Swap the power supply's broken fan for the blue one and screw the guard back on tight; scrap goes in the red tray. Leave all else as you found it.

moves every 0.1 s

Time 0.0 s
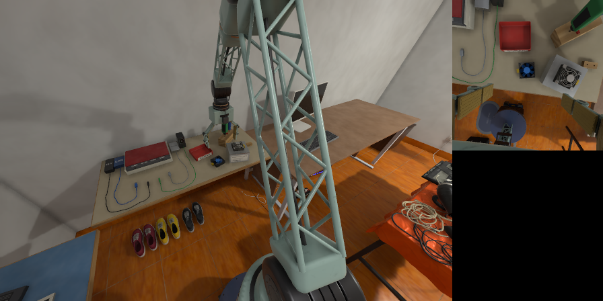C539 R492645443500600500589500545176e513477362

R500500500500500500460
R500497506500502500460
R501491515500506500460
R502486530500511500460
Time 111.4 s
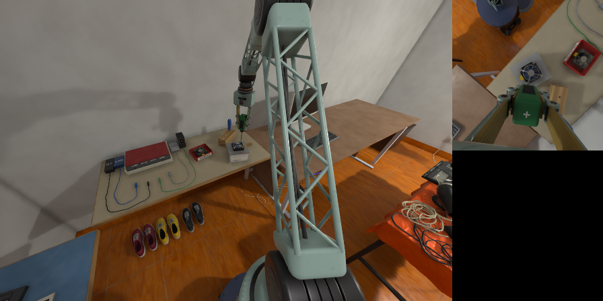C539 R528637482500600500412500547042e533491381

hold
hold
R500507500
hold
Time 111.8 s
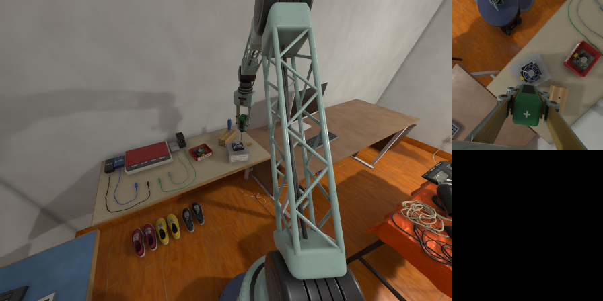C539 R528637482500600500411500546042e533491381

hold
R500508500
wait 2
R500496500
R498484497
R490473485
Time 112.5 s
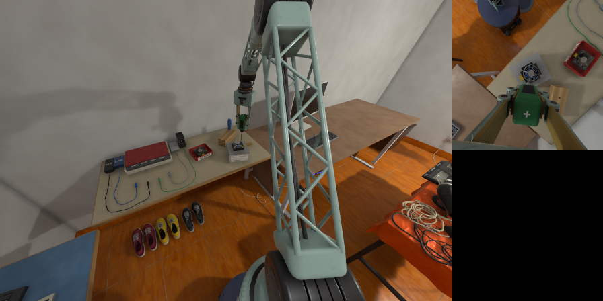C539 R528635481500600500412500547041e533490379

R480469471
R473485461
R471499459
R479508470
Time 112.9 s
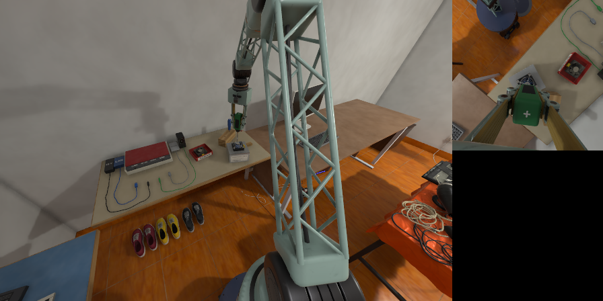C539 R518628467500600502412499548041e528479367

R489511484
R496510494
R498505497
R500501499
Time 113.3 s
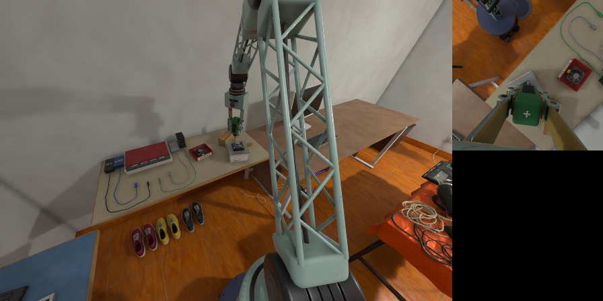C539 R514632462500600500412500548041e526479367

hold
hold
hold
hold
R499501500
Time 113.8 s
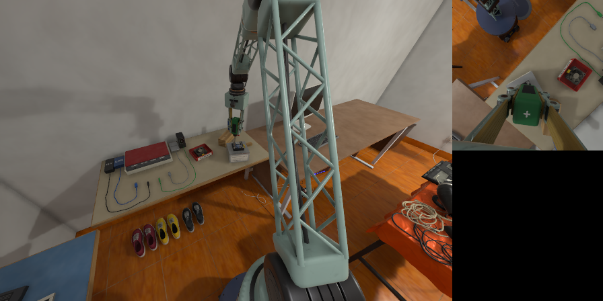C539 R515632462500600500412500548041e526479367

R499505500
R499509500
R500510500
R500509499
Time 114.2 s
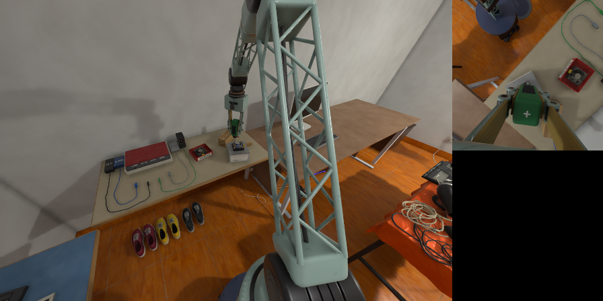C539 R514636462500600500412500548042e526480369

R500507499
R500508499
R500507500
hold
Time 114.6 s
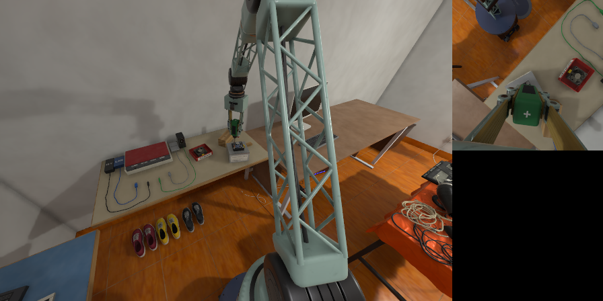C539 R514636462500600500412500548041e526480369

hold
hold
hold
R500507500
